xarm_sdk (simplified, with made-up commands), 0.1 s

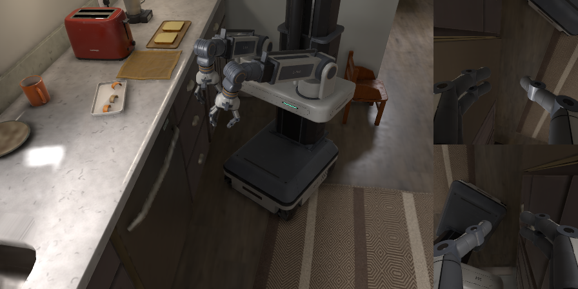R 436 -107 814, -1 -2 -100, 56 -83 1, 39, tips 0 -28 145, 12 28 146, -12 28 146. L 502 23 793, 12 -22 -97, -54 80 -25, 40, tips 0 29 146, 12 -28 146, -12 -28 147. Camera 1281 789 1682, -51 -53 -68, -67 74 -7
right.set_servo_cartesian([436.4, -107.2, 814.1, 179.2, 1.0, 34.3])
right.set_gripper_position(262)
right.move_thumb(0.0, -28.4, 145.1)
right.move_index(11.5, 27.5, 146.2)
right.move_middle(-11.5, 27.5, 146.2)
left.set_servo_cartesian([501.8, 22.7, 792.7, -165.5, -1.1, -146.4])
left.set_gripper_position(272)
left.move_thumb(0.0, 29.3, 145.7)
left.move_index(11.5, -28.1, 146.3)
left.move_middle(-11.5, -28.2, 147.0)

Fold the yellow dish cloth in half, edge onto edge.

right.set_servo_cartesian([436.3, -107.1, 834.6, 179.2, 1.1, 34.5])
right.set_gripper_position(264)
right.move_thumb(0.0, -28.7, 145.1)
right.move_index(11.5, 28.1, 146.1)
right.move_middle(-11.5, 28.1, 146.1)
left.set_servo_cartesian([501.9, 22.9, 814.1, -165.5, -1.1, -146.4])
left.set_gripper_position(271)
left.move_thumb(0.0, 29.5, 145.9)
left.move_index(11.5, -28.2, 146.2)
left.move_middle(-11.5, -28.0, 147.0)
